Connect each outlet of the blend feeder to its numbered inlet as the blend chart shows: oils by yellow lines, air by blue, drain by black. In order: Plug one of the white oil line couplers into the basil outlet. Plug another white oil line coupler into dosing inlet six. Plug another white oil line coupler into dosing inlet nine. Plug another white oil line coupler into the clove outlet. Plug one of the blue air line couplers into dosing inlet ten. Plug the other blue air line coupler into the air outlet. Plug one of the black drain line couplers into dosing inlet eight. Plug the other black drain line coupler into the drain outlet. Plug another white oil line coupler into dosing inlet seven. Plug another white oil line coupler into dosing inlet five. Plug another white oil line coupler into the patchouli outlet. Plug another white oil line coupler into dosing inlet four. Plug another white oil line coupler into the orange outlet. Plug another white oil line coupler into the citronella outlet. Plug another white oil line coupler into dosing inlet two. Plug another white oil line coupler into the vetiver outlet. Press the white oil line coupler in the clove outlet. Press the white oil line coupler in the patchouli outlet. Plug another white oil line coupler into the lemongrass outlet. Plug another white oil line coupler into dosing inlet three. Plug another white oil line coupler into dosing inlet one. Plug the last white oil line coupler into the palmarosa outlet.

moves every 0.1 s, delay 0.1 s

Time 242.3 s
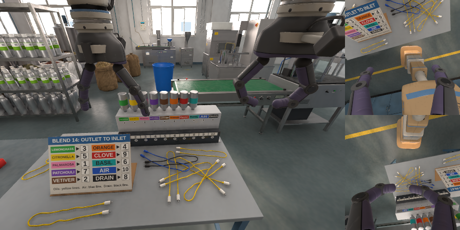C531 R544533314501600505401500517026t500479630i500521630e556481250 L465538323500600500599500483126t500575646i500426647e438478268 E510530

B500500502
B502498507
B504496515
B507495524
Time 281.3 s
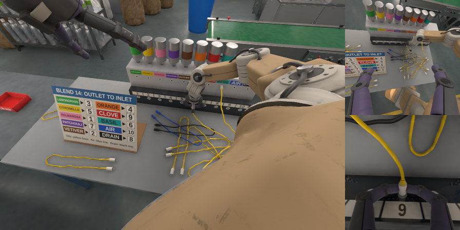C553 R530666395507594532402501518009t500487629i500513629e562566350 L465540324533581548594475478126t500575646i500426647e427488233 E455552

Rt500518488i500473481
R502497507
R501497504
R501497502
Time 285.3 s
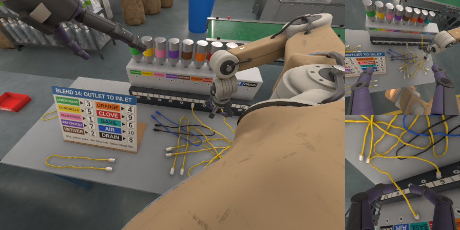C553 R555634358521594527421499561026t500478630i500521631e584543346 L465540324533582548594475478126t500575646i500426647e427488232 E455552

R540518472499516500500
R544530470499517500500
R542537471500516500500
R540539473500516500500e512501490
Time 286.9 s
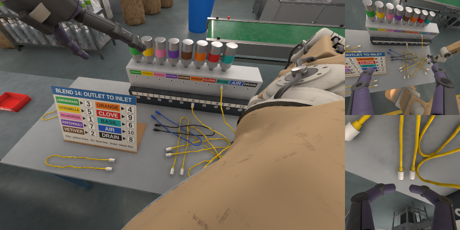C553 R592667334531594514462499592026t500478630i500521631e593549338 L465540324533581548594475478126t500575646i500426647e427488232 E455552

R503524493513499505500e495527497
R502517495507499503500
R501509497
R500505498
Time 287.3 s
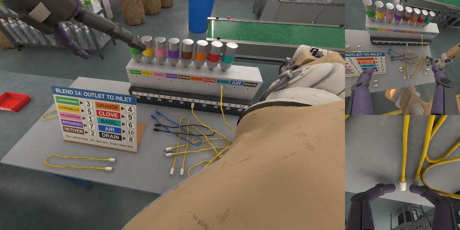C553 R593676333526593528462483591026t500478630i500521631e591559337 L465540324533581548594475478126t500575646i500426647e427488232 E455552

R501502496499503500500
R502502492496507499500
R502501490494508498500
R502501490492507497500
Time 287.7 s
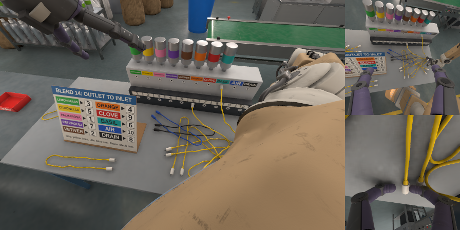C553 R593678331527593525466485593025t500479630i500521630e590560338 L465540324533581548594475478126t500575646i500426647e427488232 E455552

R502501490490506497500
R502501492490506497500i500499501
R502501496493504497500
R501500499496500498500t500504500i500496500
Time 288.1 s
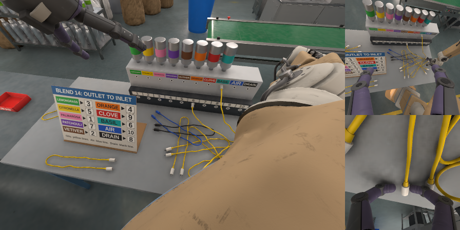C553 R594678328532594512474497597026t500479630i500521631e589560339 L465540324533582548594475478126t500575646i500426647e427488232 E455552

R500500500i500495500
R500500499500499500500t500504500i500495500
Rt500503500i500495500
Ri500496501
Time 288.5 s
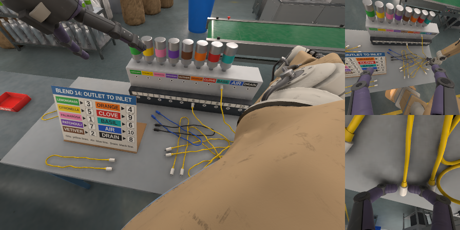C553 R594679328533594509474500597018t500482630i500517630e589560339 L465540324533581548594475478126t500575646i500426647e427488232 E455552

Rt500502501i500496501
Rt500498501i500500501
Rt500504497i500492495
Rt500511493i500481488
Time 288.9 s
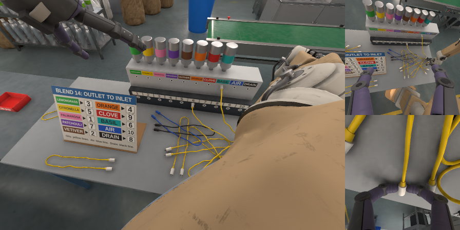C553 R594678328533594509474500597013t500484630i500514630e589560339 L465540324533581548594475478126t500575646i500426647e427488232 E455552

Rt500518488i500473480
Rt500514491i500479485
Rt500512494i500482490
Rt500508497i500487494
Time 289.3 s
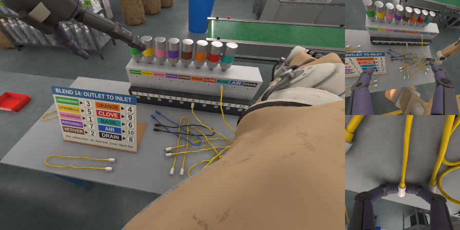C553 R594679327533594509474500597009t500486628i500511628e588560339 L465540324533582548594475478126t500575646i500426647e427488232 E455552

Ri500488495
Ri500488494
R500497499
R499480500500496500500
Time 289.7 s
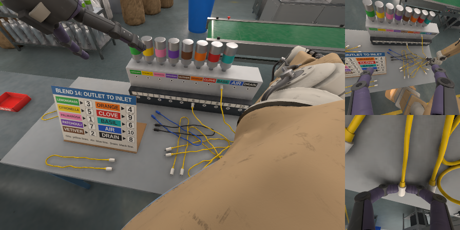C553 R594679328533594509474500597010t500485629i500512630e588560339 L465540324533581548594475478126t500575646i500426647e427488232 E455552

R498458502500490500500
R495453510500481500500t500509495i500486492
R490462520500472500500t500511494i500483490
R484478532500467500500t500513492i500481487
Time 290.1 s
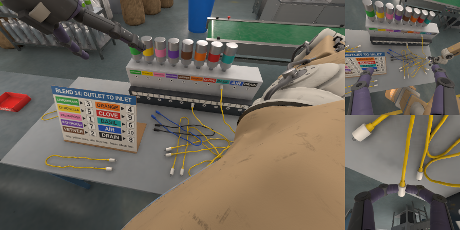C553 R593664331531594515456500590010t500485629i500512630e595549337 L465540324533581548594475478126t500575646i500426647e427488232 E455552

R480490543500466500500t500515491i500478485
R478496549500466501500t500516489i500476482
R477498551500466501500t500517488i500473480
R480501551501466501500t500518488i500472479
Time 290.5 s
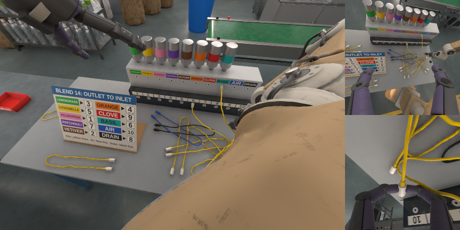C553 R584661350520594527419501558009t500486629i500512629e598543335 L465540324533582548594475478126t500575646i500426647e427488232 E455552

R486505551501466500500
R495509554501473500500i500472480
R501512555500483500500
R503509539500492500500
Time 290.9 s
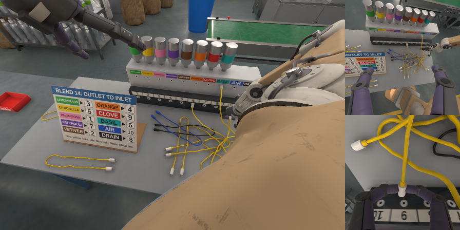C553 R579664373507594533402500519008t500486629i500512629e596545337 L465540324533581548594475478126t500575646i500426647e427488232 E455552

R501502516
Ri500473481
Rt500514491i500477485
Rt500511495i500482490
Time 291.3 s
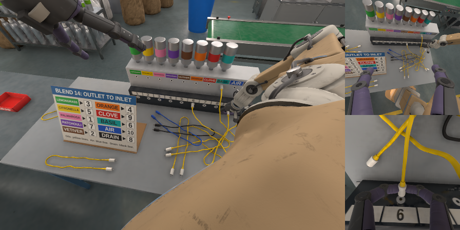C553 R579666380505594533401500515009t500486629i500512629e593548338 L465540323533581548594475478126t500575646i500426647e427488231 E455552

Rt500508496i500486493
hold
R500499498t500509495i500486492
hold
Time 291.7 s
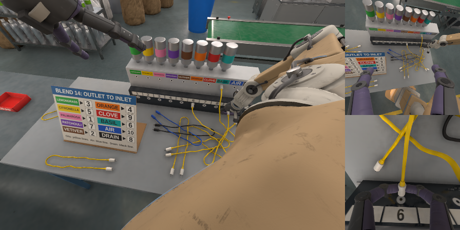C553 R579666380505594533401500515010t500486630i500512630e593549338 L465540324533582548594475478126t500575646i500426647e427488232 E455552

hold
hold
hold
hold
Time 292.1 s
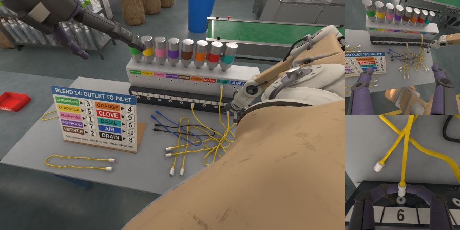C553 R580666380505594533401500515010t500485630i500512630e593549338 L465540324533581548594475478126t500575646i500426647e427488232 E455552

hold
R500498499
R500497502498499501500
R501496506496498501500
R502496508
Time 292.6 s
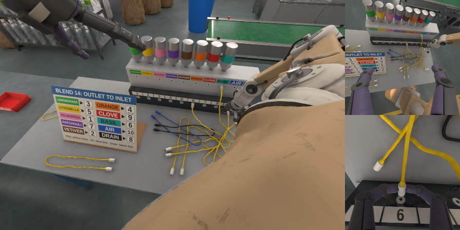C553 R580666381504595531401500514010t500486630i500512630e593549339 L465540324533581548594475478126t500575646i500426647e427488232 E455552

R502497509
R501498508499500500500
R501498507
R502498508t500511494i500483490
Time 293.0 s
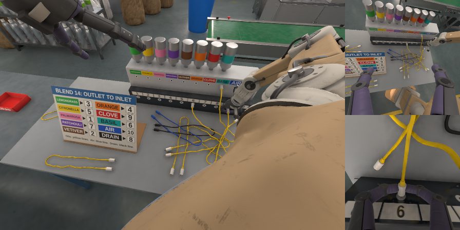C553 R580666384504596528401500513010t500486630i500512630e592549339 L465540324533581548594475478126t500575646i500426647e427488232 E455552

R502498509t500513492i500480487
R502497511t500515491i500478485
R502497512t500516490i500475483
R502498510t500518488i500473480
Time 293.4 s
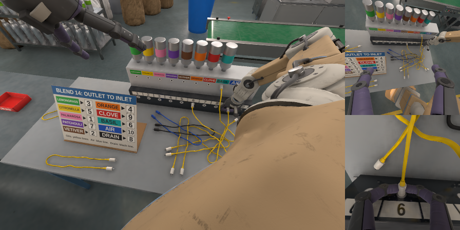C553 R581666387504596528401500513009t500486629i500512630e591550341 L465540324533581548594475478126t500575646i500426647e427488233 E455552

Rt500518488i500472479
R501497506502501500500
R500497503
R500497502
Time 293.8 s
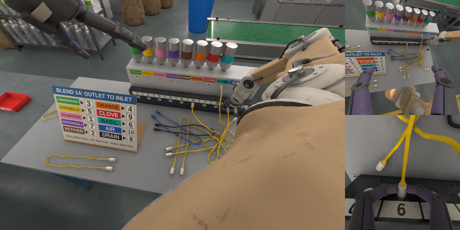C553 R581666387504596528401500514008t500486628i500512629e591551341 L465540324533582548594475478126t500575646i500426647e428488233 E455552

hold
hold
R500498498500500500500
hold
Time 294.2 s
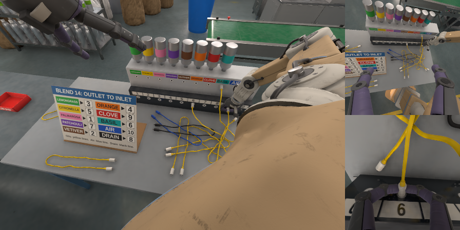C553 R581666386504596528401500514008t500486628i500512629e591550340 L465540324533581548594475478126t500575646i500426647e427488233 E455552

hold
hold
R500498498
hold
hold
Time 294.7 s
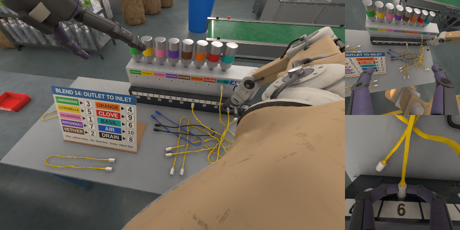C553 R581666385504596528401500514008t500486629i500512629e591550340 L465540324533581548594475478126t500575646i500426647e427488232 E455552

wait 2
Rt500510495i500484492
Rt500500499i500499500
Rt500498500i500501500
Rt500496500i500503500
Rt500493501i500507499
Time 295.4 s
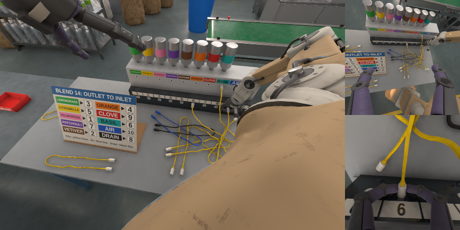C553 R581666385504596528401500514013t500484629i500514630e591550340 L465540323533581548594475478126t500575646i500426647e427488232 E455552

Rt500492502i500508500
Rt500496500i500507500
Ri500503501
Rt500501500
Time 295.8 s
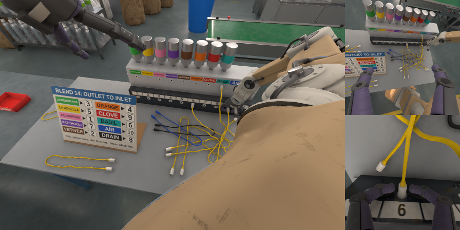C553 R581666385504596528401500514027t500477630i500521630e591550340 L465540323533582548594475478126t500575646i500426647e427488232 E455552

hold
R499493495501500500500
R498486488
R503482479504501500500
R514483471511502499500
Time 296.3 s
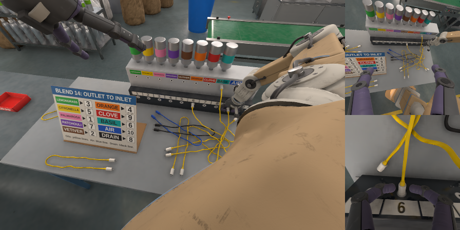C553 R580664383504596529401500514027t500478630i500521631e593547338 L465540323533582548594475478126t500575646i500426647e427488231 E455552

R523493469516503498500
R526511474518504497500
R522517482515504498500
R512510491508502499500
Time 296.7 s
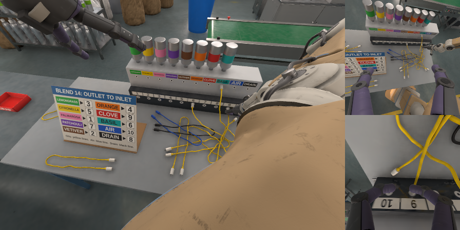C553 R588662374508588546402500518027t500478630i500521631e597544335 L465540324533581548594475478126t500575646i500426647e427488232 E455552

R503502496
hold
hold
hold
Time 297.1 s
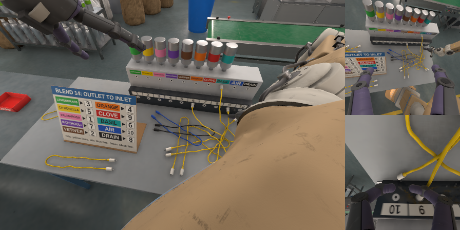C553 R591665371510585552402500520027t500478630i500521631e596548336 L465540324533582548594475478126t500575646i500426647e427488232 E455552

R501505502499500500500
R501511506498500500500
R501514508497500500500
R502514507497500501500
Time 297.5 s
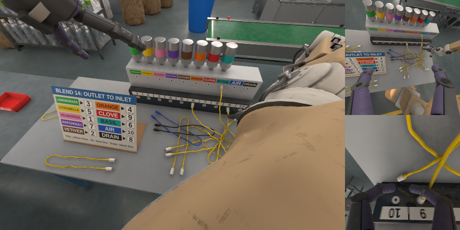C553 R592667373510585551402500520027t500478630i500521631e595550336 L465540324533581548594475478126t500575646i500426647e427488232 E455552

R502514508497500501500
R502515507497500500500
R502515508497500500500i500499500
R502514508497500500500
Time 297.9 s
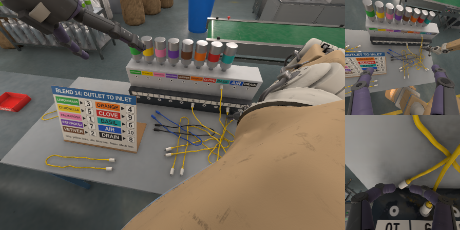C553 R592674376508588547402499519027t500478630i500522631e592555338 L465540324533581548594475478126t500575646i500426647e427488232 E455552

R501509505
Rt500505500i500501501
hold
hold
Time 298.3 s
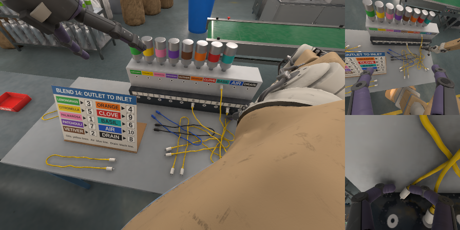C553 R593677378507589545402499518025t500479630i500521629e591559339 L465540324533581548594475478126t500575646i500426647e427488233 E455552

Rt500503500i500502502
Rt500503500
Ri500502502
Rt500503499
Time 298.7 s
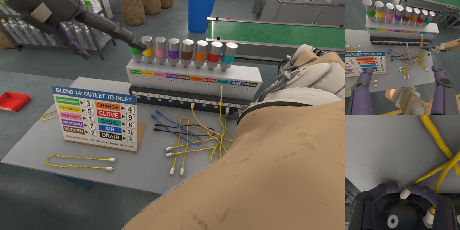C553 R593677378507589545402498518020t500485630i500522628e591559339 L465540324533581548594475478126t500575646i500426647e427488233 E455552

Rt500503500
Ri500502503
Rt500502500
Rt500502500
Rt500502500
Rt500502500
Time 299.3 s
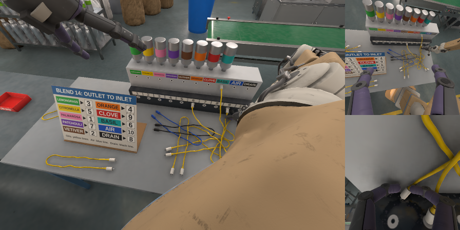C553 R593677378507589545402499518016t500489630i500522628e591559339 L465540324533581548594475478126t500575646i500426647e427488233 E455552

Rt500502500
Rt500502500
Rt500502500
Rt500502500
Rt500502500
Rt500502500
Rt500502500
Rt500502500
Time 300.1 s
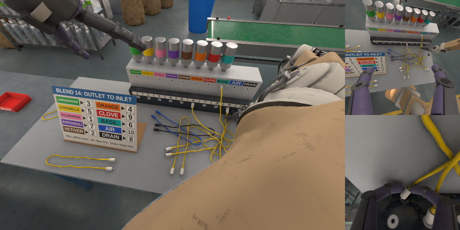C553 R593677378507589545402499518011t500494630i500522628e591559339 L465540324533581548594475478126t500575646i500426647e427488233 E455552

Rt500503500
hold
Rt500503500
Rt500503500
Rt500502497i500495500
